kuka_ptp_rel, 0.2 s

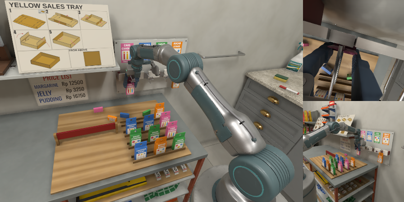R joints -2 61 44 -3 62 -167, 838 14 956, 23 -3 -97, -18 -98 -1, 53. Torso joints 168. Base. Camera -40 434 1507, 69 -44 -57, -49 -87 7

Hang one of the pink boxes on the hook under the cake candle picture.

PTP_REL {A1 0.05, A2 0.29, A3 -0.62, A4 0.02, A5 0.32, A6 -0.07}
GRIP(52.3)
